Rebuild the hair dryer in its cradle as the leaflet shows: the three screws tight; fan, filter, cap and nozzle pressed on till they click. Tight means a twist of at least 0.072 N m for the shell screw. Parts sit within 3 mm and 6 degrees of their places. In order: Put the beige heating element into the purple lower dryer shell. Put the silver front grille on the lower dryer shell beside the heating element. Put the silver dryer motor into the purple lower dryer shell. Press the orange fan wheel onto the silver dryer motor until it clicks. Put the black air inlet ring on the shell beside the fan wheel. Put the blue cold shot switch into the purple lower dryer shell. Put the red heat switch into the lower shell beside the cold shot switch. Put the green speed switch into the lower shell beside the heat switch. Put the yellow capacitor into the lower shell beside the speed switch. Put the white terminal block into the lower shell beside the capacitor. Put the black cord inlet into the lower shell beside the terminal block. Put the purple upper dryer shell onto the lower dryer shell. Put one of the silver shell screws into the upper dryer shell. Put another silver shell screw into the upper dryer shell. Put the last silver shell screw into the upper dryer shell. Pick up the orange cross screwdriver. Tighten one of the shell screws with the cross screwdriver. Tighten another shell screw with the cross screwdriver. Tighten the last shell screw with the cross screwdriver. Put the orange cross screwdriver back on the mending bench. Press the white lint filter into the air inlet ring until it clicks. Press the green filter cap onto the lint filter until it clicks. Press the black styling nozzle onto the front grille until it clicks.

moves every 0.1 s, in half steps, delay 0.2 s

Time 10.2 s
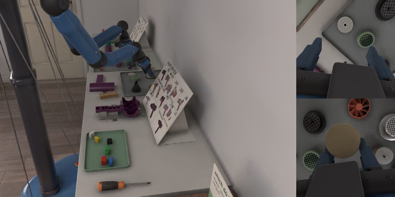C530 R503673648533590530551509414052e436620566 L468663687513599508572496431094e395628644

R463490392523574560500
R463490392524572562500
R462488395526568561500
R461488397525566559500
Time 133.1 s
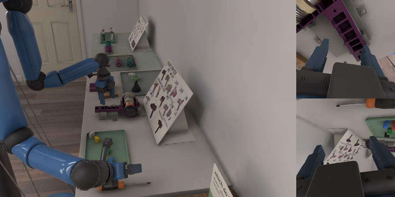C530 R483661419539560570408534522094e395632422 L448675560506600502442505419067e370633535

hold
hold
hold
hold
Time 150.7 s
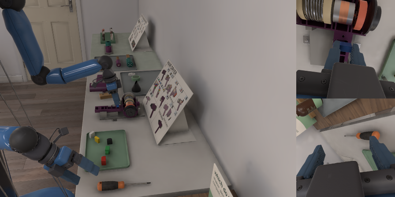C530 R453657406568572510428565524094e347633441 L462676558520598503513500401025e371632548

hold
hold
hold
hold
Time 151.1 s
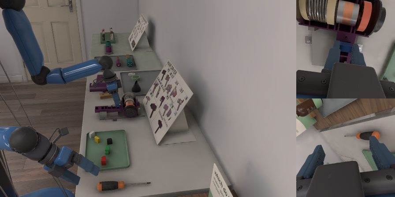C530 R453657406568572510428565524094e347633441 L462676558521598503513500401025e371632548

hold
hold
hold
hold
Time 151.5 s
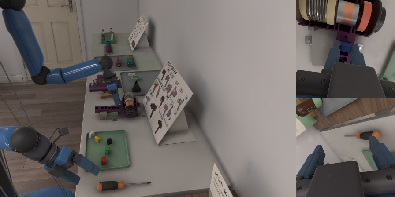C530 R453657406568572510428565524094e347633441 L462676558521598503513500401025e371632548

hold
hold
hold
hold
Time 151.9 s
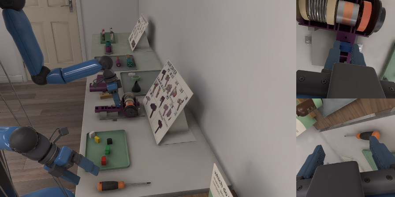C530 R453657406568572510428565524094e347633441 L462676558521598503513500401025e371632548

hold
hold
hold
hold
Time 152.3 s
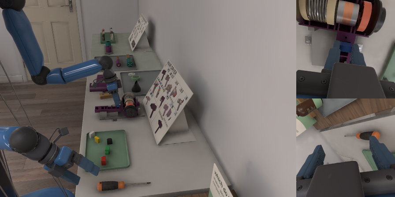C530 R453657406568572510428565524094e347633441 L462676558521598503513500401025e371632548

hold
hold
hold
hold
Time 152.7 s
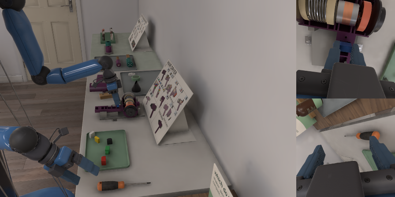C530 R453657406568572510428565524094e347633441 L462676558521598503513500401025e371632548

hold
hold
hold
hold
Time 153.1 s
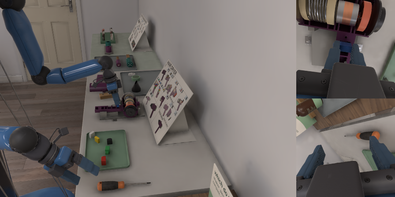C530 R453657406568572510428565524094e347633441 L462676558521598503513500401025e371632548

hold
hold
hold
hold
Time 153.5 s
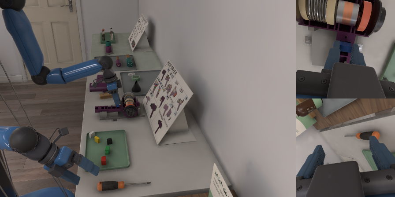C530 R453657406568572510428565524094e347633441 L462676558521598503513500401025e371632548

hold
hold
hold
hold
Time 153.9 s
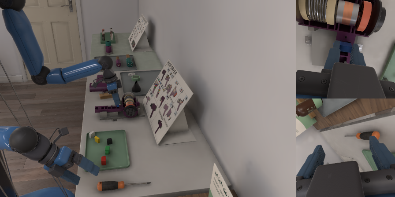C530 R453657406568572510428565524094e347633441 L462676558521598503513500401025e371632548

hold
hold
hold
hold
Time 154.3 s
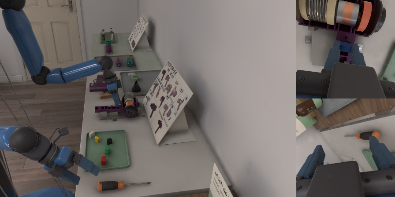C530 R453657406568572510428565524094e347633441 L462676558521598503513500401025e371632548

hold
hold
hold
hold
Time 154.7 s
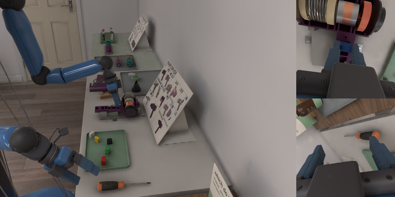C530 R453657406568572510428565524094e347633441 L462676558521598503513500401025e371632548

hold
L500502500
L500506500500502500500
L500508500
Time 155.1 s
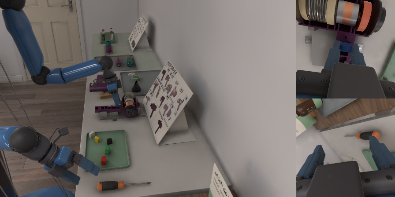C530 R453657406568572510428565524094e347633441 L462676558521598503513500401025e371632548

L498510501
L498510501
L500510500
L500508500
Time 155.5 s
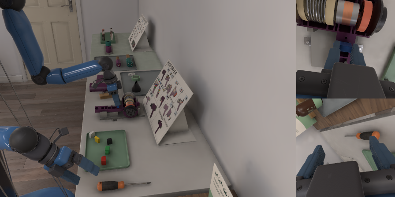C530 R453657406568572510428565524094e347633441 L462678558520598503512500401025e371632548

L500508500
L500510500
L500510500
L500506500
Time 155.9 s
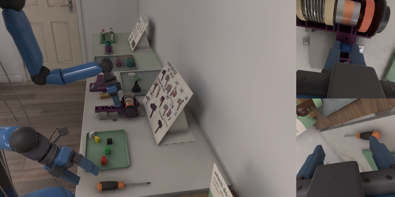C530 R453657406568572510428565524094e347633441 L462680558521598503512500401025e371632548

hold
hold
hold
hold
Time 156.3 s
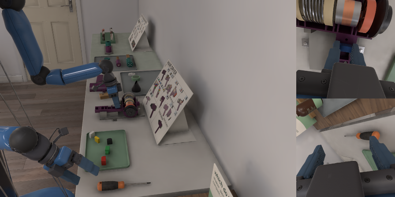C530 R453657406569572510428565524094e347633441 L462681558521598503512500401025e371632548

hold
L500502500500500500515
hold
hold
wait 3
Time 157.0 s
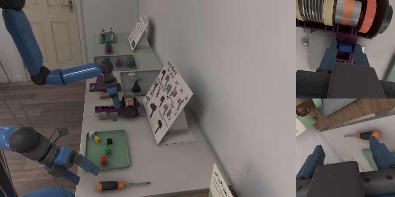C530 R453657406568572510428565524094e347633441 L462682558521598503512500401040e370632547

L500494500
L497474499
L497458486500504500500
L497466448500514500500
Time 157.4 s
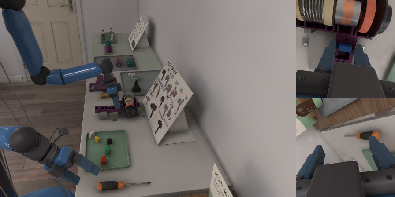C530 R453657406568572510428565524094e347633441 L462679558521598503512500401040e371632547

L497482415500524500500
L496492401500526500500
L498496405500526500500
L499500425500520500500
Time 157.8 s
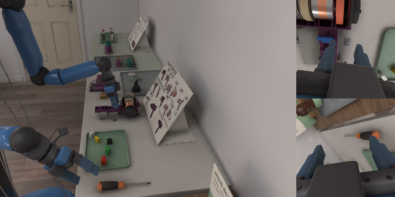C530 R453657406568572510428565524094e347633441 L461674542521598500498500400040e370632545

L501500452498514501500
L500500478
hold
hold
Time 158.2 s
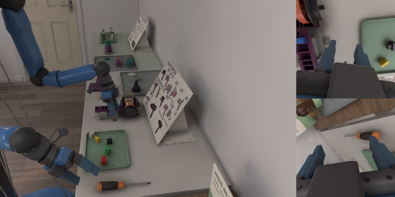C530 R453657406568572510428565524094e347633441 L461674531521598497486500401040e371632544

hold
hold
L499500498
hold
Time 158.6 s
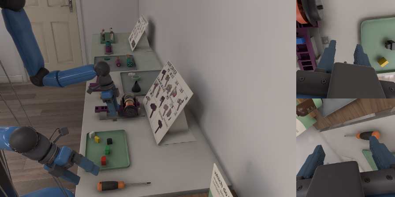C530 R453657406568572510428565524094e347633441 L461674531520598497487500401040e371632544

hold
hold
R500492500e500494500 L500492500e498494501
R500478500e500478500 L500478500e498478501
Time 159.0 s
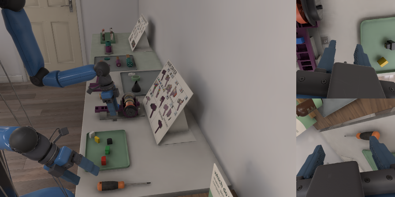C530 R453657406568572510428565524094e347633441 L461674530520598497487500401040e371632544

R500464500e500464500 L500462500e498464501
R498456501e500458500 L498454501e500458500
R498454501e500458500 L498456501e500458500
R500462500e500458500 L500464500e498460501
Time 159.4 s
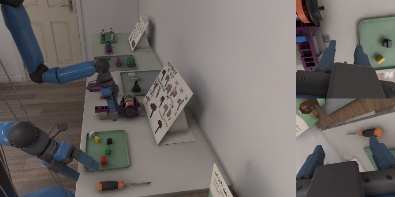C530 R453650406568572510428565524094e347626441 L461667530521598497487500401040e371625544

R500478500e500472500 L500478500e498472501
hold
R500500500
hold
